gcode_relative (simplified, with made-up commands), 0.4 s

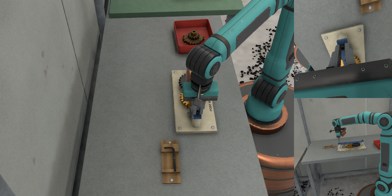R 422 438 98, 0 -1 -100, 99 13 0, 12. Camera 469 1198 971, 11 -67 -73, -99 -13 -4

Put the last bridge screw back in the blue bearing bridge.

G91 G1 X-0.4 Y-0.3 Z2.3 A0.0 B0.2 C0.0 S22.0
